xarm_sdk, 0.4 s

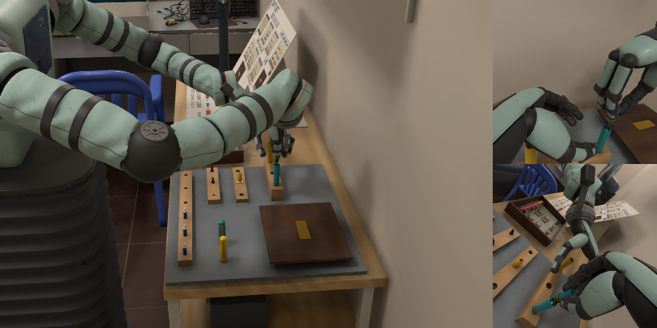R 552 -62 125, 3 8 -100, 10 99 8, 2, tips 13 31 104, 20 47 105, 5 44 105. L 551 -13 96, -1 -82 -58, -100 1 0, 34, tips 13 -16 105, 20 -62 106, 6 -63 105. Base. Camera 391 -1082 661, 8 87 -48, 100 -9 0
right.set_servo_cartesian([552.0, -62.4, 124.5, 175.3, 1.4, 174.0])
right.set_gripper_position(21)
right.move_thumb(12.6, 31.0, 103.8)
right.move_index(19.5, 47.2, 104.6)
right.move_middle(5.3, 44.0, 105.0)
left.set_servo_cartesian([550.7, -13.3, 95.9, 179.8, -54.7, -90.3])
left.set_gripper_position(356)
left.move_thumb(12.9, -16.5, 104.9)
left.move_index(20.0, -62.4, 105.8)
left.move_middle(5.8, -63.3, 105.3)
base.move(0.0, 0.0, 0.0)

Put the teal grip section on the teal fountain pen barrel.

right.set_servo_cartesian([552.4, -60.8, 115.7, 175.9, 3.4, 181.6])
right.set_gripper_position(0)
right.move_thumb(12.2, 37.1, 101.8)
right.move_index(18.8, 44.0, 103.5)
right.move_middle(4.7, 41.0, 102.7)
left.set_servo_cartesian([551.3, -49.0, 70.7, 179.8, -54.7, -90.3])
left.set_gripper_position(153)
left.move_thumb(13.0, -25.8, 104.9)
left.move_index(20.0, -50.7, 105.8)
left.move_middle(5.8, -54.4, 105.3)
